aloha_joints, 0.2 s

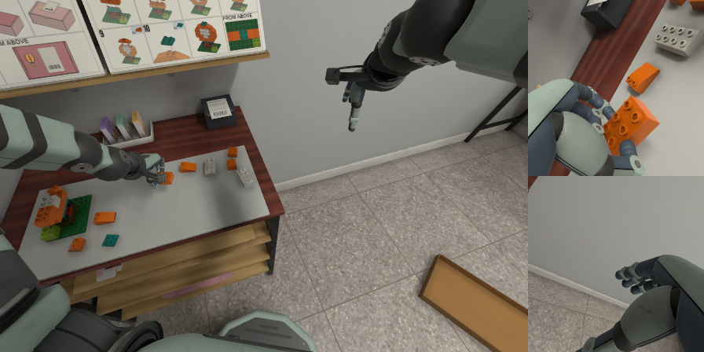R joints 154 14 41 96 46 -22 -11, 550 -116 1104, 0 0 -100, 100 0 0, 81, tips 13 -10 103, 18 89 104, 3 90 105, -11 90 102. L joints 151 31 -12 122 7 14 -24, 471 360 882, -1 0 -100, -99 -16 1, 16, tips 14 -19 91, 14 -58 92, 5 -37 54, -8 -35 48. Torso joints 673. Base. Camera 128 12 1399, 60 8 -79, 14 -99 0
[2.637, 0.544, -0.202, 2.125, 0.114, 0.240, -0.423, 0.20, 0.014, -0.019, 0.091, 0.014, -0.058, 0.092, 0.005, -0.037, 0.054, -0.008, -0.035, 0.048, 2.679, 0.244, 0.723, 1.669, 0.811, -0.381, -0.193, 1.00, 0.013, -0.010, 0.103, 0.018, 0.089, 0.104, 0.003, 0.090, 0.105, -0.011, 0.090, 0.102, 0.673, 0.000, 0.000, 0.000]

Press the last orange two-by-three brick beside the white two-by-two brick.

[2.704, 0.504, -0.238, 2.142, 0.261, 0.234, -0.168, 0.02, 0.015, -0.031, 0.086, 0.017, -0.044, 0.086, 0.005, -0.038, 0.052, -0.008, -0.036, 0.047, 2.679, 0.244, 0.722, 1.669, 0.811, -0.381, -0.193, 1.00, 0.013, -0.010, 0.103, 0.018, 0.089, 0.104, 0.003, 0.090, 0.105, -0.011, 0.090, 0.102, 0.673, 0.000, 0.000, 0.000]
